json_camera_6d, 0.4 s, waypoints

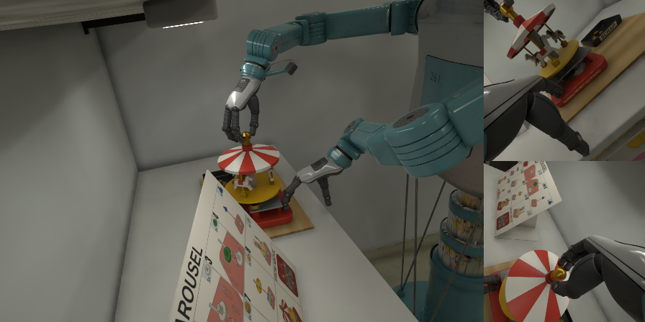R 9 -66 814, 12 89 44, -74 38 -55, 31, tips 14 24 124, 24 69 125, 6 70 125. L 174 112 869, -4 91 42, 99 -3 15, 96, tips 15 12 123, 24 -106 124, 6 -106 125. Base. Camera 1338, -13 -89 -44
{"right": {"position": [0.009, -0.066, 0.814], "rotation": [0.661, 0.261, -0.703, -0.740, 0.380, -0.555], "gripper": 0.031, "thumb": [0.014, 0.024, 0.124], "index": [0.024, 0.069, 0.125], "middle": [0.006, 0.070, 0.125]}, "left": {"position": [0.174, 0.112, 0.869], "rotation": [-0.150, -0.417, 0.896, 0.988, -0.030, 0.151], "gripper": 0.096, "thumb": [0.015, 0.012, 0.123], "index": [0.024, -0.106, 0.124], "middle": [0.006, -0.106, 0.125]}, "base": [0.000, 0.000, 0.000]}

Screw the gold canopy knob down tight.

{"right": {"position": [0.008, -0.066, 0.814], "rotation": [0.982, -0.051, -0.183, -0.140, 0.453, -0.880], "gripper": 0.031, "thumb": [0.015, 0.023, 0.124], "index": [0.024, 0.069, 0.125], "middle": [0.007, 0.071, 0.125]}, "left": {"position": [0.175, 0.114, 0.869], "rotation": [-0.153, -0.416, 0.896, 0.988, -0.058, 0.141], "gripper": 0.096, "thumb": [0.015, 0.012, 0.123], "index": [0.024, -0.106, 0.125], "middle": [0.006, -0.102, 0.126]}, "base": [0.000, 0.000, 0.000]}
